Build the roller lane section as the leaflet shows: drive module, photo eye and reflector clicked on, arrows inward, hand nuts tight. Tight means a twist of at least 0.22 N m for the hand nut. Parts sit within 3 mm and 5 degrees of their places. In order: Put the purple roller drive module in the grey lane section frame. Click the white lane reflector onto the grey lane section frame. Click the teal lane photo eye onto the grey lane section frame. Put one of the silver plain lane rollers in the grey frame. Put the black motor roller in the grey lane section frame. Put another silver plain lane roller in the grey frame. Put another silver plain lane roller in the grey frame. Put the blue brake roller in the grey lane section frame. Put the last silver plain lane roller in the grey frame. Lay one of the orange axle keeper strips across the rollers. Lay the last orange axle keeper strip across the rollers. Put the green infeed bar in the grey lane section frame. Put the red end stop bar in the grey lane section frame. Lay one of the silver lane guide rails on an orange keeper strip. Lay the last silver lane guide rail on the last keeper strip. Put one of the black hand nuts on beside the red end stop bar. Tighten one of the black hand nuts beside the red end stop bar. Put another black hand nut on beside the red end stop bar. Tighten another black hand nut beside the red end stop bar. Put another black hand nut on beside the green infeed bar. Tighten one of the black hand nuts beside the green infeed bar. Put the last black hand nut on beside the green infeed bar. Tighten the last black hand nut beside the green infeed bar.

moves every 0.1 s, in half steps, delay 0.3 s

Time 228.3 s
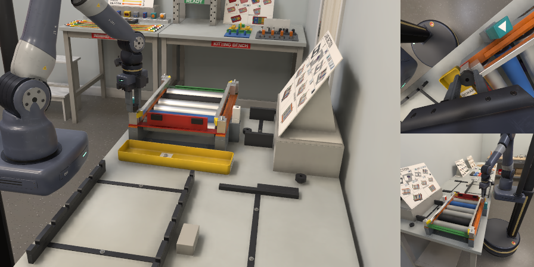C525 R445638586499600499551501586031e407517543

R499498497500602500500
R499498497500602500500
R499498497500602500500
R499498497500602500500
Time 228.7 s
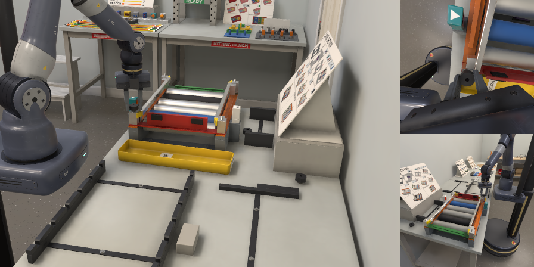C525 R445638586499600500598501518031e407517543

R499498497500602500500
R499498497500602500500
R499498497500602500500
R499498497499602502500
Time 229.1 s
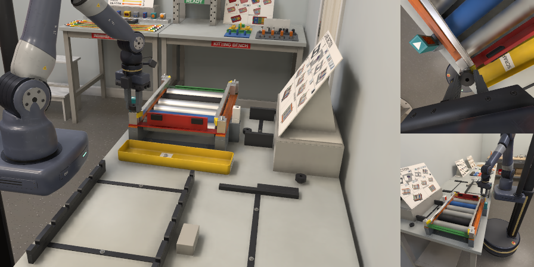C525 R445638586500600500583500445031e407517543

R499498497499604502500
R499498497500602500500
R499498497500602500500
R499498497500598500500
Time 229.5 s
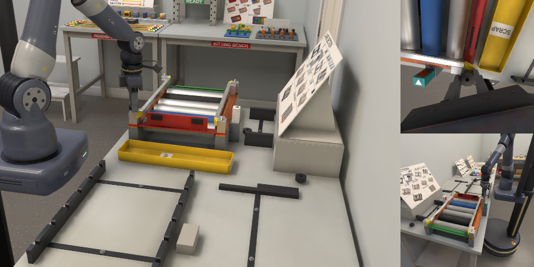C525 R445638586499600500521500402031e407517543

R499498497500584500500
R499498497500566500500
R499498497500556500500
R499498497500554500500
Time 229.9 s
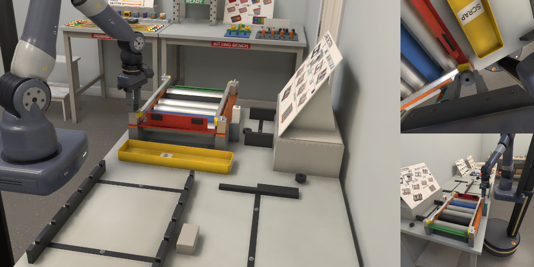C525 R445638586499600500457499409031e407517543

R499498497500556500500
R499498497500556500500
R499498497500558500500
R499500497500554500500
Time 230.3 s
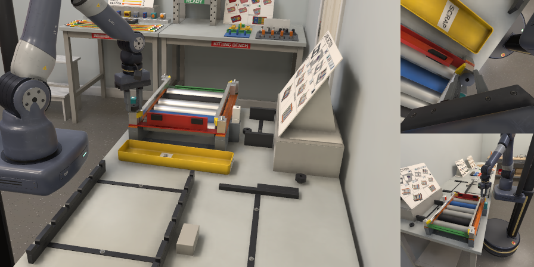C525 R445638586500600500418500442031e407517543

R498500499500536500500
hold
hold
R499500497500504500511
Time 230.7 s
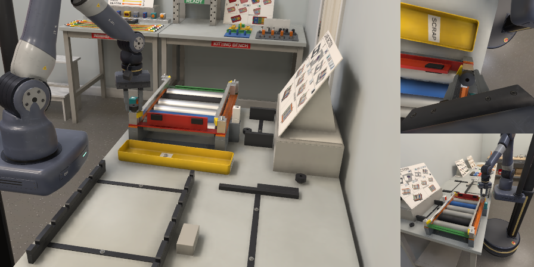C525 R445638586500600500403500477033e407517543

hold
hold
hold
R501494498
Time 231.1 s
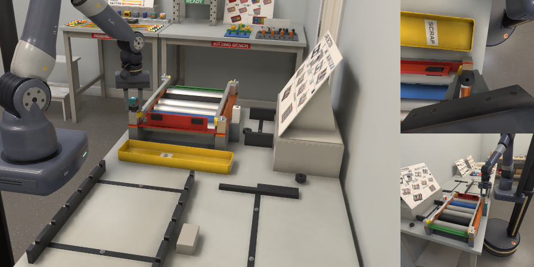C525 R445638586500600499402500483033e407517543

R501474498
R507454494500498500500
R531450481498490499500
R560460466494480499500
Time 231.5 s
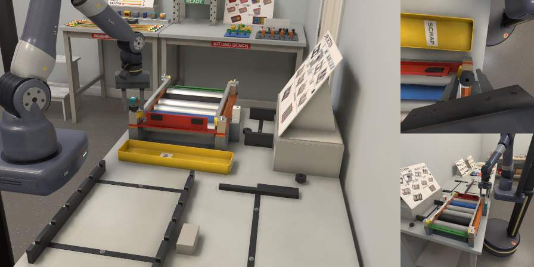C525 R445639586500600499401499484044e407517543

R588480453490468498500
R603498445486460496500
R611506442486454493500
R614508441485450491500
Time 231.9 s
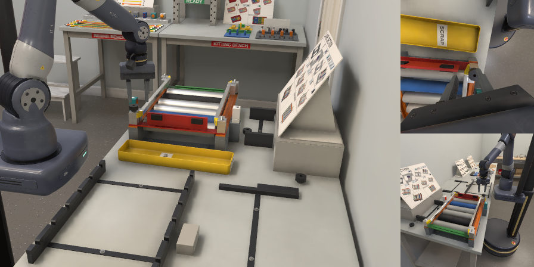C525 R452629583500600498403499477044e406516539

R615508439485446489500
R615508439484444486500
R616506442485442484500
R617506444487440481500
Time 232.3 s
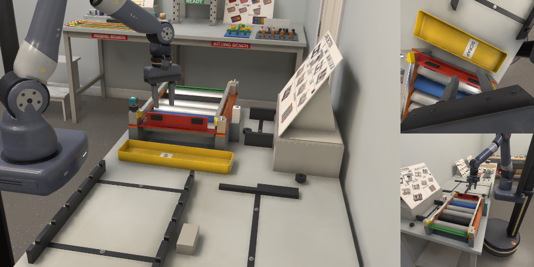C525 R475630571506599489416499446044e416519539

R616506446490440480500
R616506446491438481500
R618506447492436479500
R615504448496438476500
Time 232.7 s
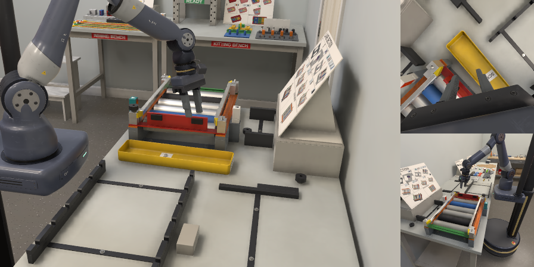C525 R500631559522596485446499416044e426524538

R614504450498440477500
R609504452501442478500
R607504455503446479500
R608504453503448479500
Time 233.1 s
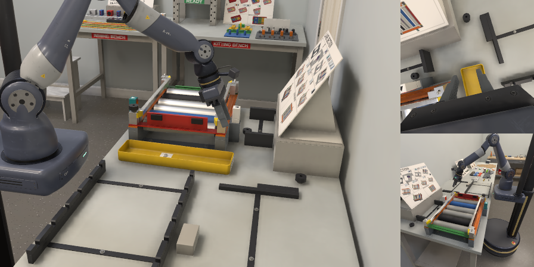C525 R526633548540591495489500401044e436529532

R607514455504450482500
R605524454506452483500
R597540457507460486500
R589558460508466488500
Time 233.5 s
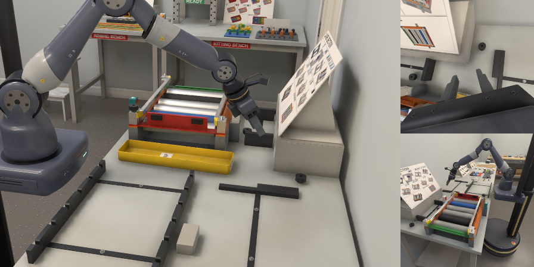C525 R549634538550585515529500404044e449538522

R567572470506474492500
R542578480505484494500
R522570490
R511558496501498498500
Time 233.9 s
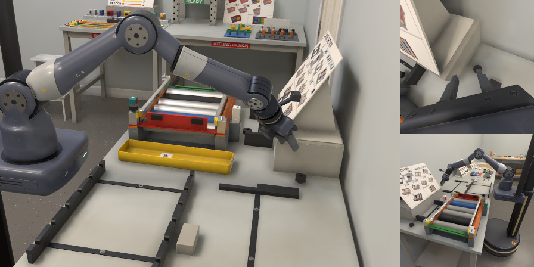C525 R568641530551580533554500416044e465560512

R503532499
hold
hold
R498498499
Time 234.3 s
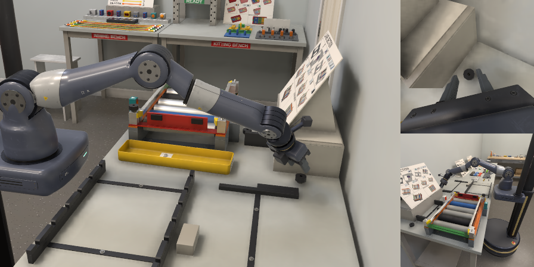C525 R577658526549577540563500422044e471578509

R498500499
R503512504
R507528508
R509538509
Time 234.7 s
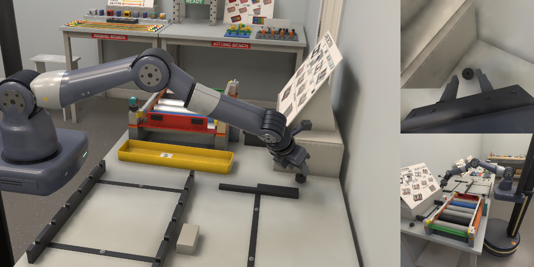C525 R577660526549577540563500422044e471579509

R509538509
R506524505
R501508503
hold
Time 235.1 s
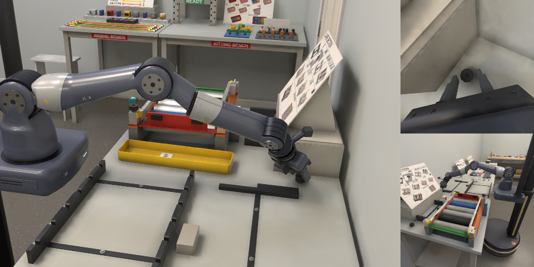C525 R579665527549577540563500422044e473585509

hold
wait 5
R497498501500500500460
R497498501500500500460
R498498499501500498460
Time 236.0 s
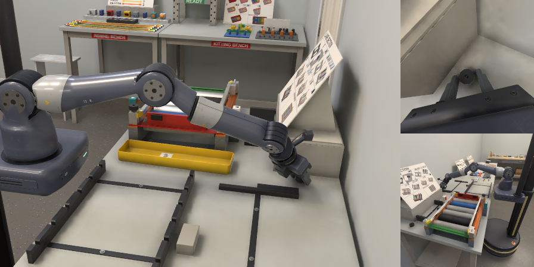C525 R580669528549577540563500422044e473589510

hold
R492490498500498500500
R479472503500494500500
R460454510500486500500
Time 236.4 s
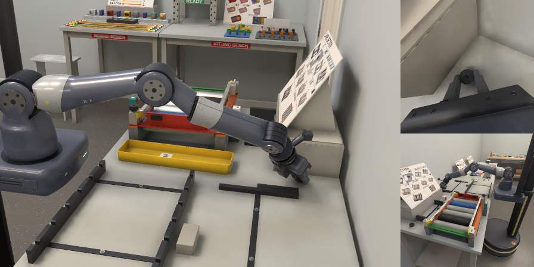C525 R580669528550577540563500422033e473589510

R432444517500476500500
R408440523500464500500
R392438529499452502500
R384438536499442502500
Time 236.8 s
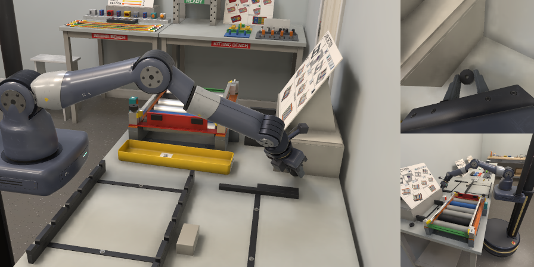C525 R574662530547577544569500427033e472581510

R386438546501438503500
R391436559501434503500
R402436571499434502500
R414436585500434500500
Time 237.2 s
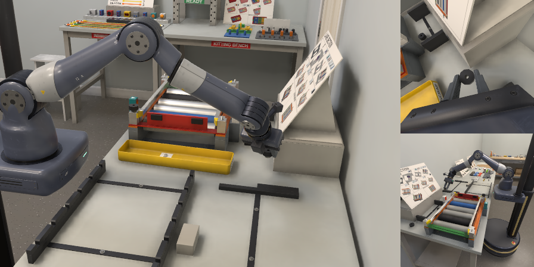C525 R551649537528577557590500457033e464560509

R425440593501438503500
R434446597501442503500
R446458592500452500500
R457476577500462500500
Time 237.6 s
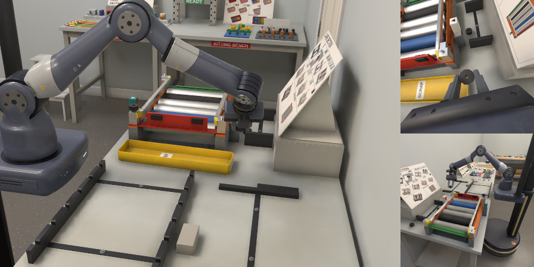C525 R531636553498577564600500503033e458550515

R467500555502474501500
R479518530502488501500
R490512511500496500500
hold
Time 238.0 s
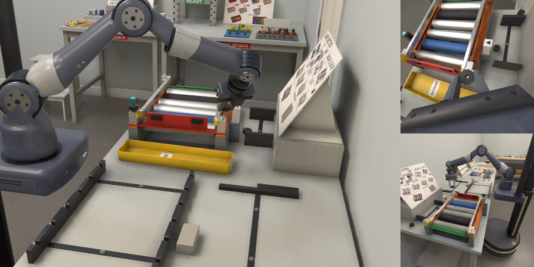C525 R522629570479577560594501533033e457549525

hold
R497510501
R499520502
R499524502501502498500
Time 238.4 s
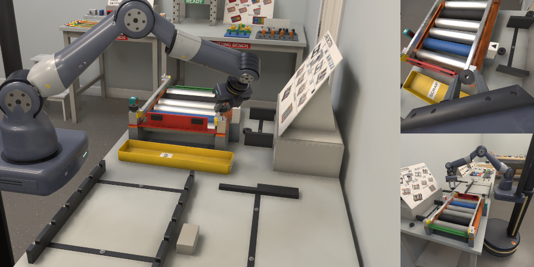C525 R520631574475577559592501538033e458550528

R498520499
R496512498
R498504499
hold
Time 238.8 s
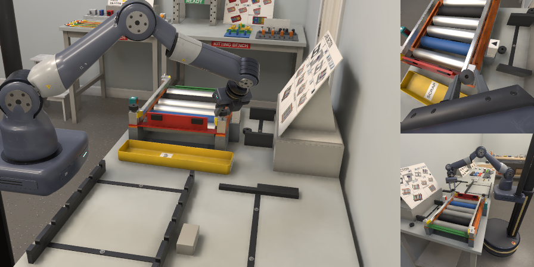C525 R520635574476577559593500538033e459552528

hold
R498500499500500500510
R498498499500496500500
R498498499490482493500
R496498498480464486500
R496498500472448480500
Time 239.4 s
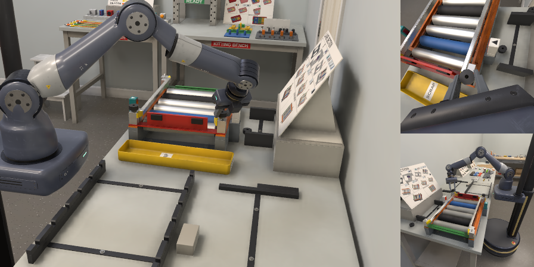C525 R520636574475577559593501538033e459552528

R496500498467440476500
R496500498466434469500
R499500497470432464500
R499500497477434460500
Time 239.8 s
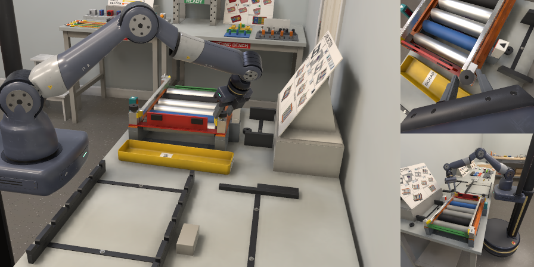C525 R520636574471584546584499554043e460554533

R500500496482434458500
R499500497490432464500
R499500497494432475500
R499498497498440486500
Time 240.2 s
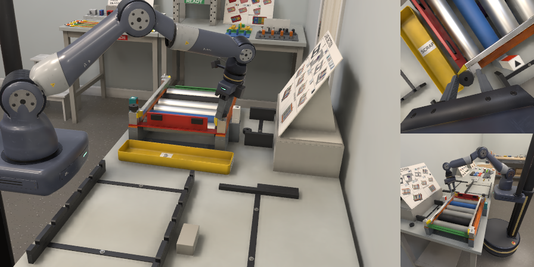C525 R520637574482598509542500591043e455551542

R498498499500454496500
R498498499500474500500
hold
hold
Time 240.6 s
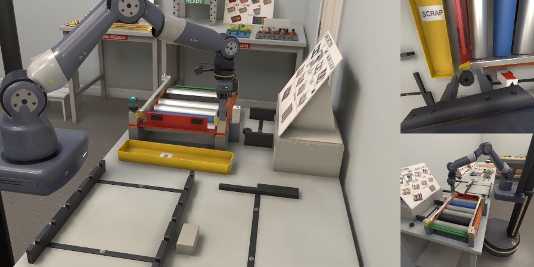C525 R520637574500600500494500600043e448544544

hold
R497498496500512500460
R497498496500530500460
R499498497501562498460
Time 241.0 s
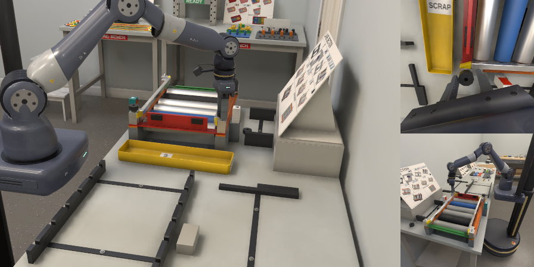C525 R520637574500600500482500598043e448544544

R500498500501592498500
R500498500500606500500
R500500500500610500500
R500500500501610498500
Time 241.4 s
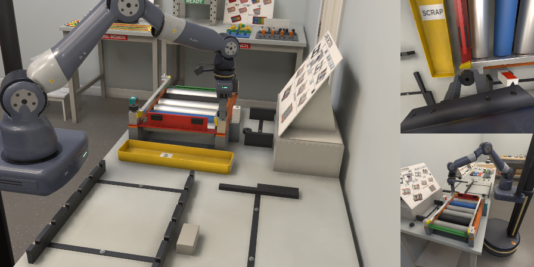C525 R520637573500600500507501600031e448544544

R501500498500612500500
R501500498500610500500
R501500498500608500500
R501500498500612500500
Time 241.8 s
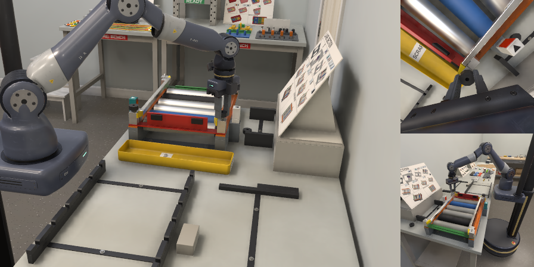C525 R520637573500600499576501564031e449544544

R500500496500612500500
R500502496500610500500
R500502496500608500500
R498502495500610500500
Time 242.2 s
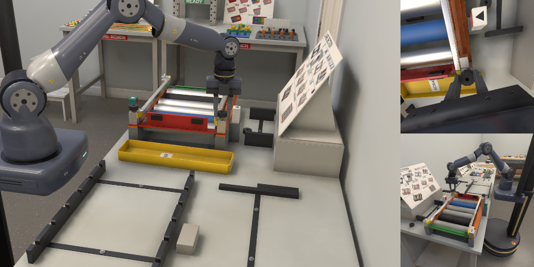C525 R520637573499600499600501498031e449544544

R498502495500612500500
R498502495500612500500
R496502494500610500500
R495502496500610500500
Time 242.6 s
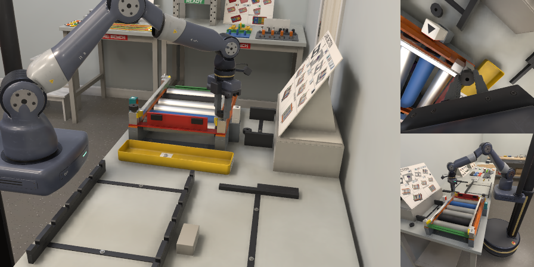C525 R520637573499600500559500419031e449544544

R495500496500610500500
R495500496500610500500
R495502497500612500500
R495502497502610501500
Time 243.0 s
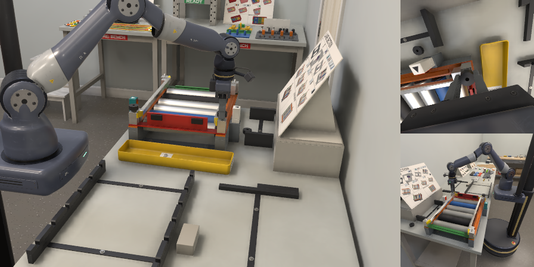C525 R520637573499600500481500402031e449544544

R495502497502612501500
R495502497502612501500
R494502499502610501500
R494502499502610501500
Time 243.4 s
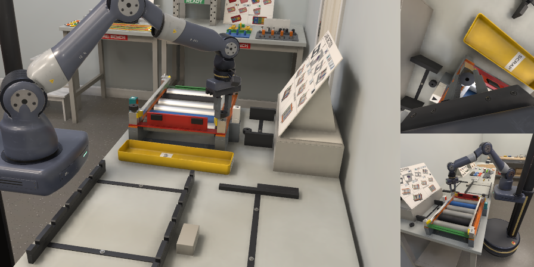C525 R520637573499600500415500447031e449544543

R496502500502612501500
R496502500502612501500
R496502500502602501500
R496502500502564501500
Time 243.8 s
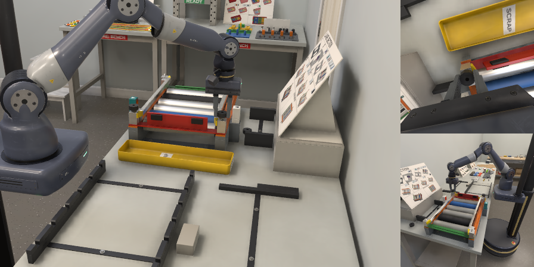C525 R520637573500600500403500526031e448543543

hold
hold
hold
R496500500502488501510
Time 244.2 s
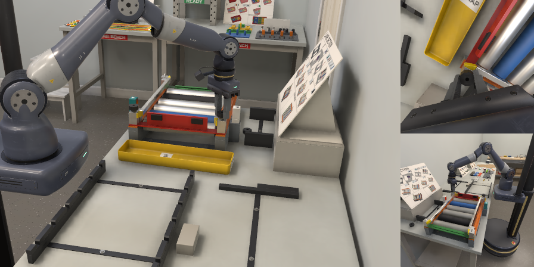C525 R520637573500600500442500581031e448543544

R496500498499472502509
R497500496500438500500
R499498497502408501500
R499496497502396501500
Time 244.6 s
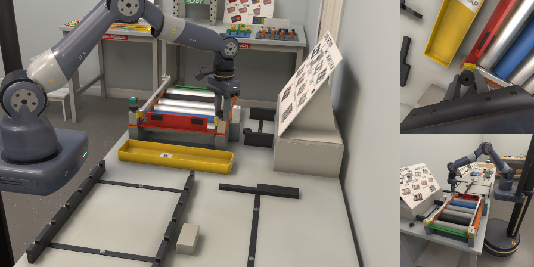C525 R520638573500600500438500579038e448544544

R498498499500394500500
R496498498501392498500
R496498498500392500500
R499498497500394500500
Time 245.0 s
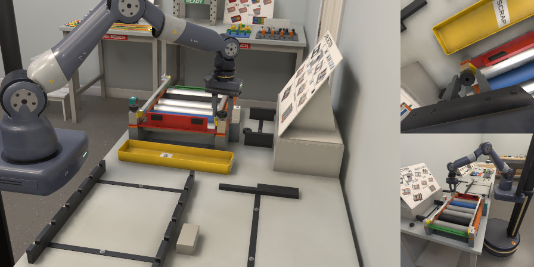C525 R520638573499600500403499523040e449544544

R498498499500392500500
R498498499500394500500
R498498499500392500500
R496498498500392500500
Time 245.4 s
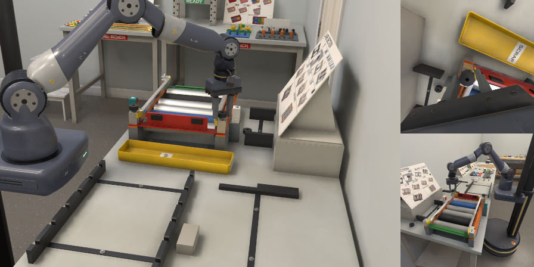C525 R520638573499600500411499454040e449544544

R496498498501392498500
R498498499501394498500
R499498497500394500500
R499498497500390500500
